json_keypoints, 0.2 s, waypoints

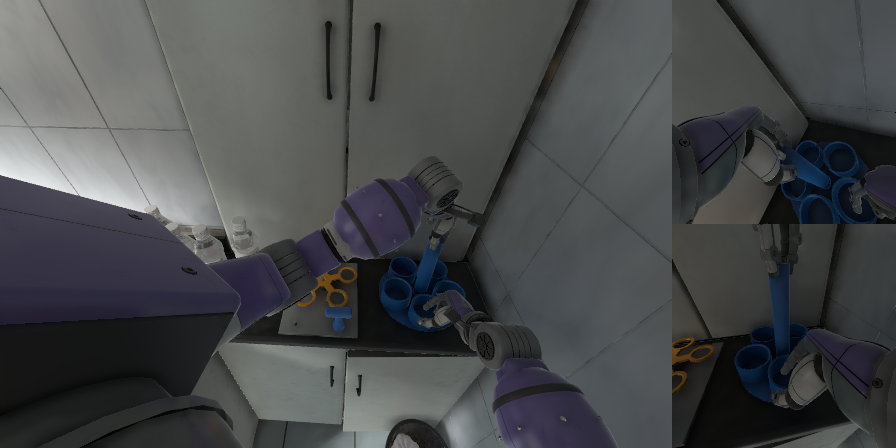R 473 120 871, -11 55 -83, 98 19 0, 15, tips 15 26 124, 15 69 125, 6 44 74, -10 40 66. L 567 170 1012, -1 1 -100, -100 -3 1, 26, tips 17 -25 124, 24 -65 125, 6 -66 125, -10 -43 56. Base. Head 40 40. Camera 66 55 1445, 59 49 -64, 64 -77 0
{"right": {"points": [485.8, 53.9, 969.6, 455.5, 117.1, 870.6, 490.2, 123.7, 870.6], "thumb": [15.1, 25.8, 124.3], "index": [15.1, 68.8, 125.2], "middle": [6.4, 43.5, 74.4], "ring": [-10.4, 40.5, 65.5]}, "left": {"points": [568.7, 167.9, 1131.8, 544.6, 169.0, 1012.1, 590.1, 170.3, 1011.6], "thumb": [16.9, -25.0, 124.3], "index": [24.2, -64.7, 125.2], "middle": [6.1, -66.3, 125.2], "ring": [-10.1, -42.7, 55.7]}, "base": [0.0, 0.0, 0.000], "head": [0.698, 0.700]}

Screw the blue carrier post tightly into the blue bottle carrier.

{"right": {"points": [486.2, 53.1, 950.6, 458.8, 116.8, 851.6, 488.2, 122.4, 851.6], "thumb": [15.1, 29.0, 124.4], "index": [15.1, 64.8, 125.2], "middle": [6.5, 43.5, 74.6], "ring": [-10.4, 40.5, 65.7]}, "left": {"points": [568.0, 169.4, 1131.9, 552.8, 176.0, 1012.1, 581.3, 164.3, 1011.8], "thumb": [16.9, -52.0, 115.3], "index": [22.0, -51.6, 121.0], "middle": [5.4, -52.7, 120.2], "ring": [-10.0, -42.7, 55.6]}, "base": [-0.2, -0.1, 0.000]}
